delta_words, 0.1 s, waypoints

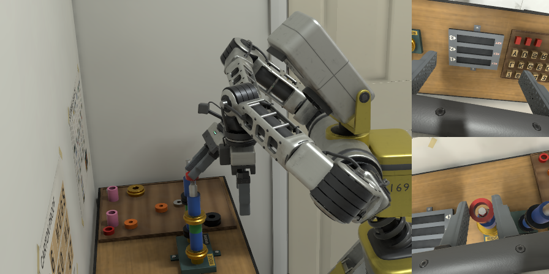R -64 670 1458, -71 69 -14, -19 0 98, 31. L 47 623 1221, 0 100 0, 1 0 -100, 110. Base. Camera 945, -2 37 93, 100 5 0

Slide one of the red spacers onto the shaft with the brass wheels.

R down 15 tipaway 0 close 10 L left 1 B500500500
